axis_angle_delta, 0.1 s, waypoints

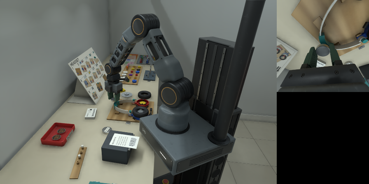R 213 -389 69, 0 1 -100, -49 87 1, 38. Base. Camera 531 601 621, -39 -81 -44, -91 42 3

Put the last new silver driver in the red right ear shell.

position: -5.6 1.0 0.0; rotation: 0.00 0.00 1.00 9.0; gripper: 3.2
base: 0.0 0.0 -0.1
